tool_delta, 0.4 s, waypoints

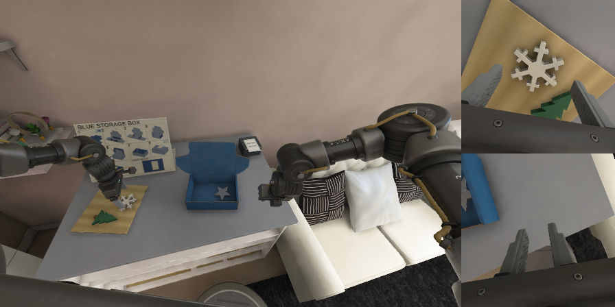R 179 582 346, -1 95 31, 100 1 -1, 28. L -455 674 395, 0 100 0, 33 0 -95, 92. Base. Head 6 45. Camera 743, 3 70 72, 100 -5 0

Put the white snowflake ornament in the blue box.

R502497500501501500500 L498499545500500500495 B500500500
